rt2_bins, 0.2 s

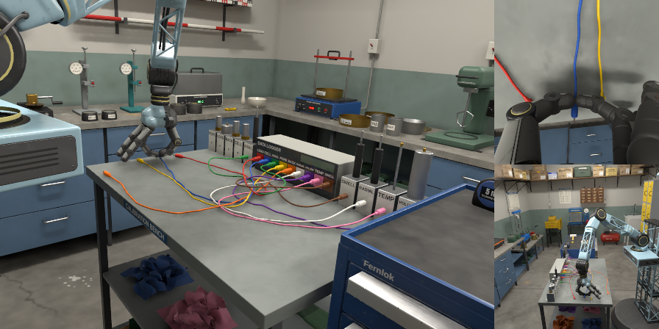R 656 335 873, -5 1 -100, -95 32 5, 0, tips 0 -14 158, 30 118 163, 0 8 160, -30 118 162. Base. Camera -106 -686 1242, 74 61 -29, 65 -76 6

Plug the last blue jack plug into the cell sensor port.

0 128 128 132 128 128 128 255 128 129 128 128 124 131 128 127 127 128 124 131 128 128 128
